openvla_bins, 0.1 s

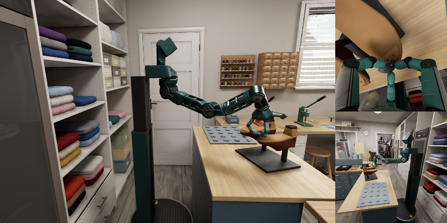R 494 127 923, 2 96 28, -88 15 -44, 24, tips 0 -22 136, 16 9 136, -18 10 137. Base. Camera 1433, -2 -98 -21

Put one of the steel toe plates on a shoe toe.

132 130 124 124 128 129 16 128 128 128 128 128 128 128 128 128 128 128 128
